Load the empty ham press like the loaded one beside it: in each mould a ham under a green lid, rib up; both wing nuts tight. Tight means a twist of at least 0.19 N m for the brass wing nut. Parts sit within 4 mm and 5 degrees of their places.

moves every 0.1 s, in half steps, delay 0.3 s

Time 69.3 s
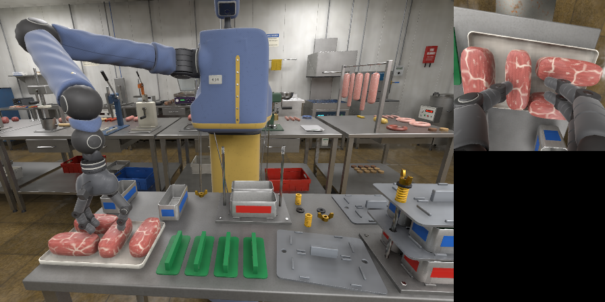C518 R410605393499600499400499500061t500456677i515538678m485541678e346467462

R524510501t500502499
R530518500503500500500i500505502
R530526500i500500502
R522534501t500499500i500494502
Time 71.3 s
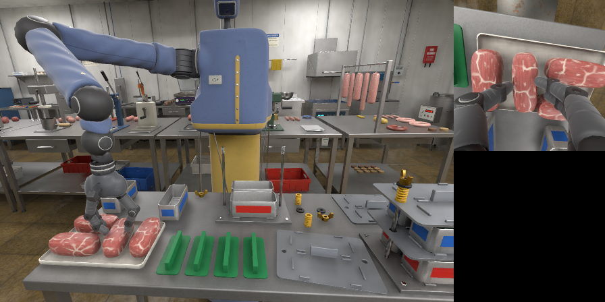C518 R416605392497600500400497501052t500457677i515521677m485541678e351466457

R502498501i500506500
R502484501500508500500
R502462504500518500500
R502450504500528500500
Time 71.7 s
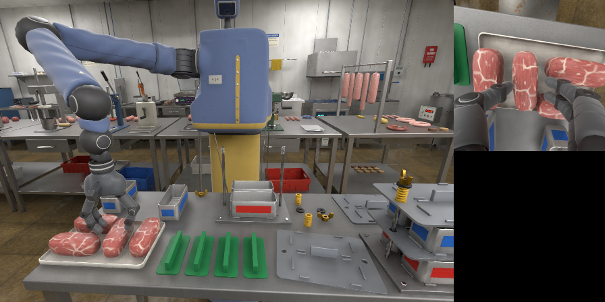C518 R416605392499600501400499501061t500457677i515540678m485541678e350466458

R502450504500534500500
R499454504500538500500
R498458503500538500500
R494462508502538501500
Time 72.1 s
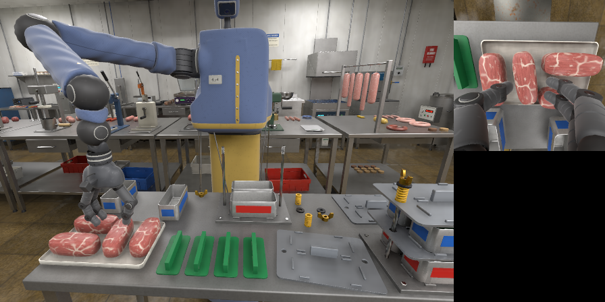C518 R416598393499600501401499516062t500457677i515541678m485541678e348464460

R493466512502538501500
R488478516499540502500e483496520
R483494520499538502500
R482506521500538500500
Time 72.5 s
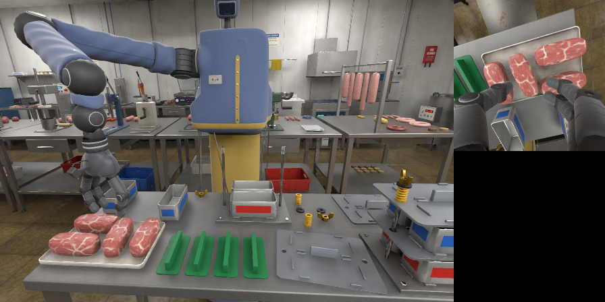C518 R415589394499600501410499543062t500457677i515542678m485541678e345462464

R483514523500538500500
R482518521500538500500
R483518520500538500500
R483516520500538500500
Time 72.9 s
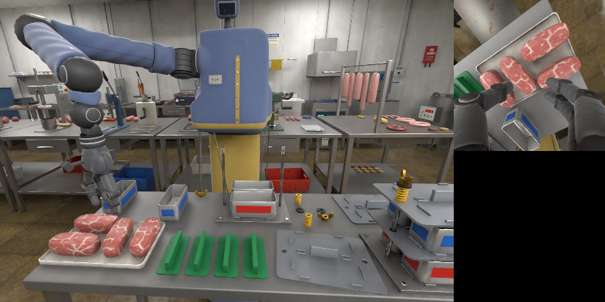C518 R411589398500600501426499567062t500457677i515542678m485541678e342462468

R480514520499538502500
R477510521499538502500e481514523
R476506522500538500500e483510523
R472504521500538500500
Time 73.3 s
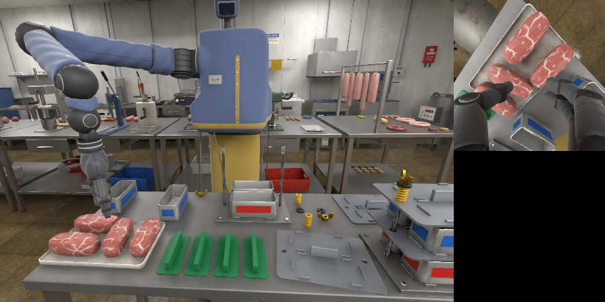C518 R406593402500600501450500587062t500457677i515542678m485541678e336468474

R470502520500538500500
R467504518500538500500
R464508515502538501500
R468518513500534503500
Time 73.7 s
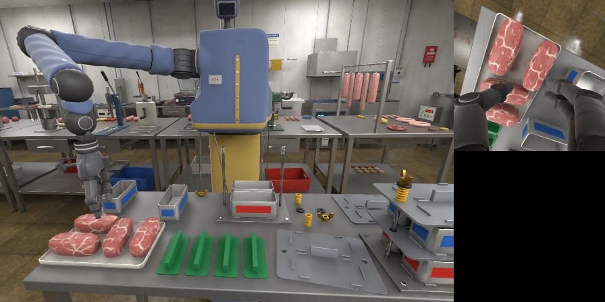C518 R399595406500600500477500597062t500457677i515542678m485541678e331469480

R480530507499528502500
R491526506500518500500
R498512503
hold
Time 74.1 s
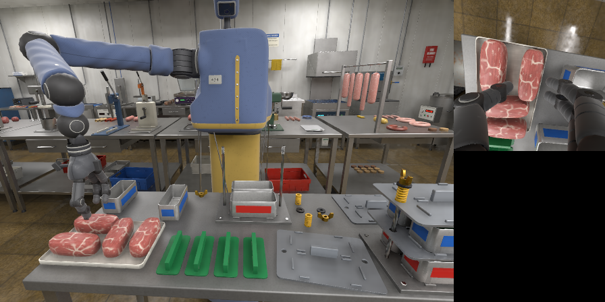C518 R393599408500600500502500600062t500457677i515542678m485541678e328473484

R503496502499500502500
R503496502
hold
R502506501500502500500
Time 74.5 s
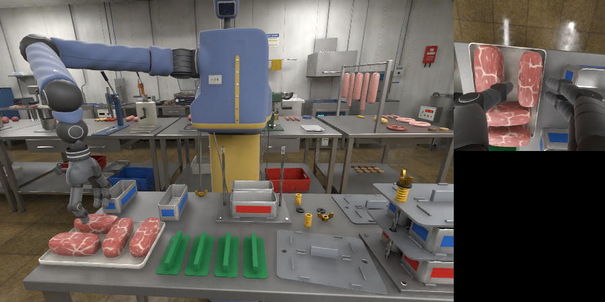C518 R392601409500600501505499600062t500457677i515542678m485541678e328474485

R500518503500504500500e506508492
R500526503502504501500
R502526501
R502526501
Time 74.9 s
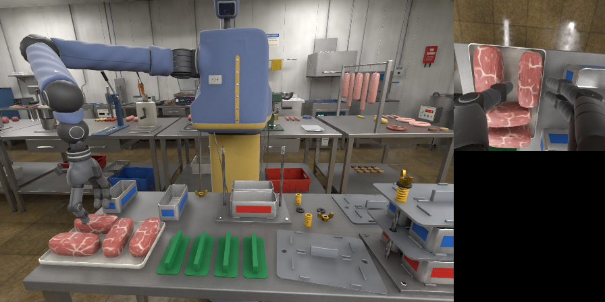C518 R392602409500600501506499600062t500457677i515542678m485541678e328475485

R502526504
R503516502
hold
R502498501
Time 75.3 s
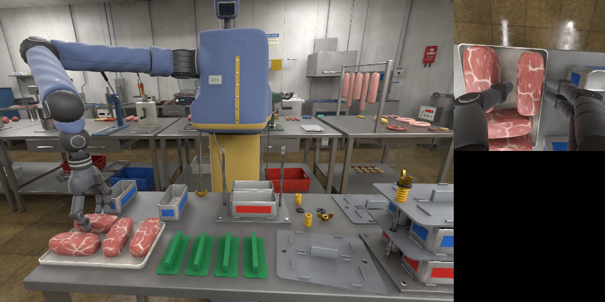C518 R392609409500600502507498600062t500457677i515542678m485541678e329477482

hold
Rt500501500i500499500m500499500
Rt500510500i500491500m500491500
Rt500504499i500498500m500498500
Rt500511498i500492499m500492499
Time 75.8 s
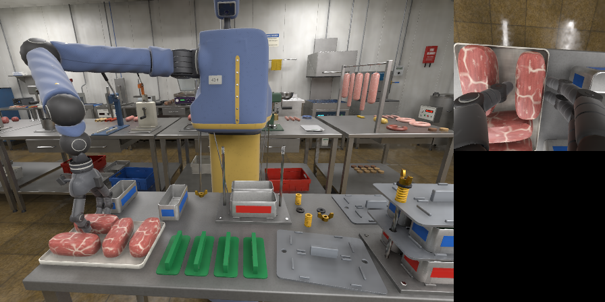C518 R392610409500600501507499600062t500457677i515542678m485541678e329478482

Rt500517495i500487497m500487497
Rt500521494i500483496m500483496
hold
Rt500522494i500483496m500482496
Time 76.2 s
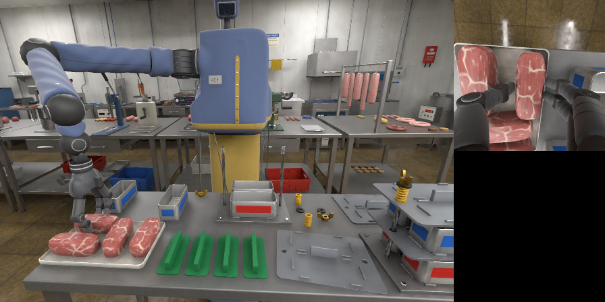C518 R392611409500600501507499600051t500463676i515537678m485537678e329478482

hold
Rm500483496
hold
hold
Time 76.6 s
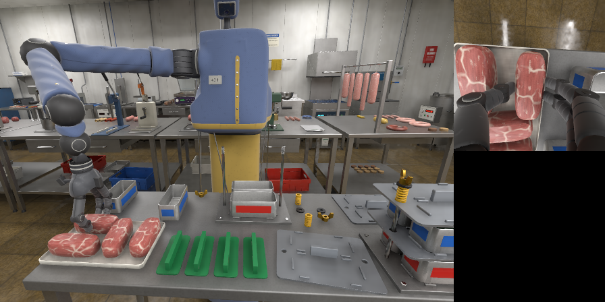C518 R392611409500600501507499600050t500463676i515536678m485536678e329478482

hold
hold
hold
hold
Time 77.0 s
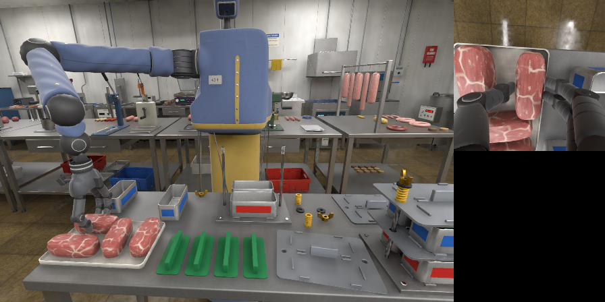C518 R392611409500600501507499600050t500464676i515536678m485536678e329478482

R503468502
R504438501
R508410499e495458514
R513396500e495454514
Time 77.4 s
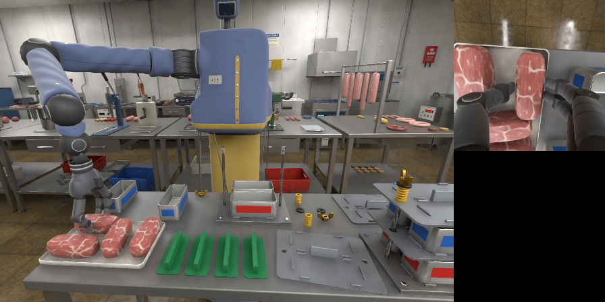C518 R392610409500600502507498600050t500464676i515536678m485536678e329478482

R521390498500500500500e501452508
R531394498e507450500
R548408496e522432484
R565424493e533434469
